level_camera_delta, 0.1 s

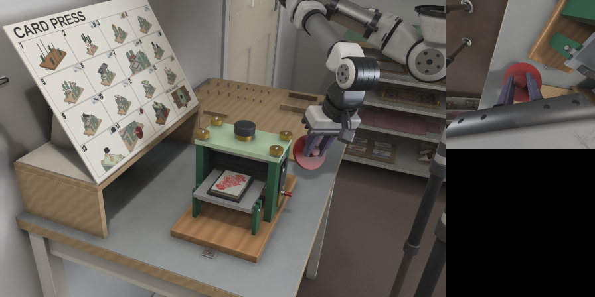R 228 467 849, -20 94 29, -95 -11 -29, 25. Base. Camera 550, 2 48 88, 100 -4 0

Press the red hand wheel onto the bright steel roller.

R504498474511485504487 B500500500
